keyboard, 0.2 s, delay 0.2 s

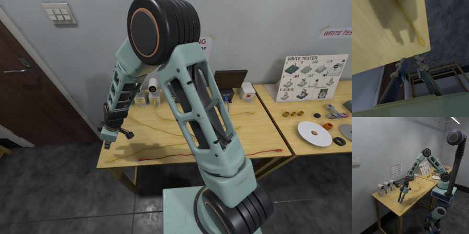R -333 634 334, -43 90 2, -2 1 -100, 24. Base. Camera 739, 0 79 62, 100 0 0

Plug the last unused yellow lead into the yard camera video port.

> f13 s11 q5
